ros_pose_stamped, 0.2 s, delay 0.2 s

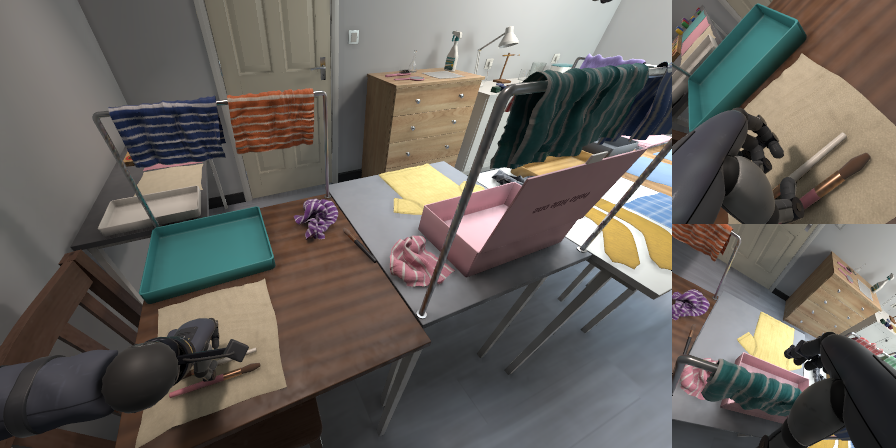R 433 -390 1377, 0 0 -100, 100 0 0, 96, tips 15 -12 123, 21 106 124, 4 106 125, -13 107 122, -28 104 102. L 399 187 827, 0 0 -100, -100 -7 0, 12, tips 18 -27 107, 18 -66 108, 7 -43 74, -10 -41 63, -22 -40 58. Base. Head -9 40. Camera 134 -14 1358, 76 -12 -64, -16 -99 0
right_pose: {position: {x: 0.4331, y: -0.3898, z: 1.3770}, orientation: {x: 0.707, y: 0.707, z: 0.000, w: 0.000}}
right_gripper: {position: 0.0960}
right_thumb: {thumb_x: 0.0149, thumb_y: -0.0120, thumb_z: 0.1231}
right_index: {index_x: 0.0211, index_y: 0.1056, index_z: 0.1242}
right_middle: {middle_x: 0.0039, middle_y: 0.1063, middle_z: 0.1253}
right_ring: {ring_x: -0.0125, ring_y: 0.1067, ring_z: 0.1216}
right_little: {little_x: -0.0282, little_y: 0.1044, little_z: 0.1022}
left_pose: {position: {x: 0.3990, y: 0.1869, z: 0.8267}, orientation: {x: 0.732, y: -0.682, z: -0.002, w: 0.001}}
left_gripper: {position: 0.0123}
left_thumb: {thumb_x: 0.0180, thumb_y: -0.0275, thumb_z: 0.1065}
left_index: {index_x: 0.0175, index_y: -0.0663, index_z: 0.1078}
left_middle: {middle_x: 0.0065, middle_y: -0.0434, middle_z: 0.0736}
left_ring: {ring_x: -0.0099, ring_y: -0.0409, ring_z: 0.0634}
left_little: {little_x: -0.0219, little_y: -0.0395, little_z: 0.0576}
base: {forward: 0.0000, left: 0.0000, turn_left: 0.000}
head: {pan: -0.157, tilt: 0.690}

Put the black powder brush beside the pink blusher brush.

right_pose: {position: {x: 0.4332, y: -0.3899, z: 1.3769}, orientation: {x: 0.707, y: 0.707, z: 0.000, w: 0.000}}
left_pose: {position: {x: 0.4109, y: 0.1812, z: 0.8380}, orientation: {x: 0.707, y: -0.707, z: -0.002, w: 0.001}}
left_gripper: {position: 0.0131}
left_thumb: {thumb_x: 0.0170, thumb_y: -0.0267, thumb_z: 0.1065}
left_index: {index_x: 0.0175, index_y: -0.0659, index_z: 0.1076}
left_middle: {middle_x: 0.0065, middle_y: -0.0435, middle_z: 0.0735}
left_ring: {ring_x: -0.0099, ring_y: -0.0398, ring_z: 0.0657}
left_little: {little_x: -0.0209, little_y: -0.0395, little_z: 0.0593}
base: {forward: -0.0001, left: 0.0000, turn_left: 0.000}
